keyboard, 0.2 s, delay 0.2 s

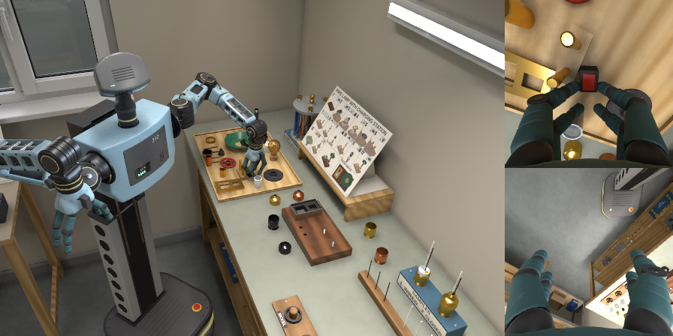R -417 751 761, 0 100 0, 52 0 86, 112, tips 19 -66 131, 19 66 131, -19 66 131, -19 -66 131. L 11 1127 1499, -4 100 3, 74 1 68, 22, tips 19 18 132, 19 -20 132, -19 -15 131, -19 15 131. Base. Camera 1175, 0 59 80, 100 0 0

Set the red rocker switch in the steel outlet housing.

L> x19 thumb 0 -15 -8 index 0 24 -13 middle 0 21 -13 ring 0 -21 -13
